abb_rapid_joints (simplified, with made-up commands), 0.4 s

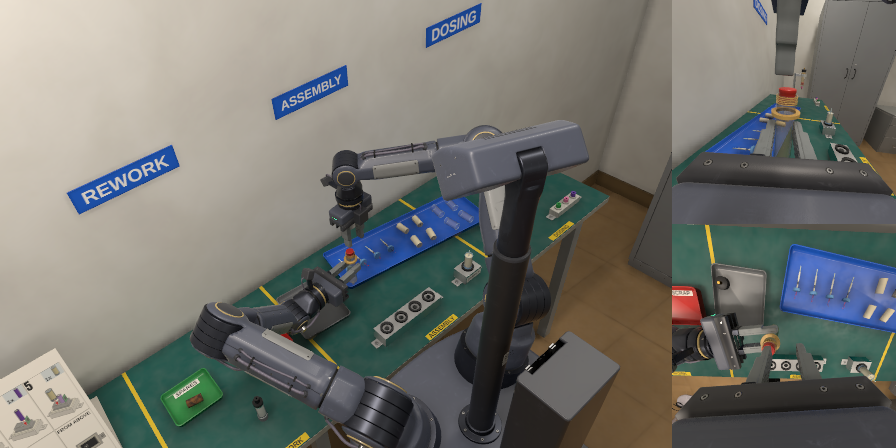R joints 10 42 52 86 -47 85 -138, 482 -87 1032, -1 0 -100, 13 -99 0, 34. L joints 20 63 26 105 78 49 17, 473 -64 949, 14 -99 0, -99 -14 0, 24. Torso joints 512. Base. Camera -320 489 1985, 62 -41 -67, -62 -78 -10
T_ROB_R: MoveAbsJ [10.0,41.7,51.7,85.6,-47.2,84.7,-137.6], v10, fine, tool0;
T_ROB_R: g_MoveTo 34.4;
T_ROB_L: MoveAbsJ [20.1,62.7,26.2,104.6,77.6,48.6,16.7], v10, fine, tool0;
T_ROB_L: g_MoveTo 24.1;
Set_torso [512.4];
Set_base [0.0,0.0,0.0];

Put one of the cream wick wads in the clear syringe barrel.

T_ROB_R: MoveAbsJ [20.7,39.9,50.4,82.3,-48.0,84.3,-148.7], v300, fine, tool0;
T_ROB_L: MoveAbsJ [21.0,63.1,27.4,104.2,75.7,47.8,1.4], v20, fine, tool0;
T_ROB_L: g_MoveTo 16.3;
Set_base [-0.1,-0.1,0.0];
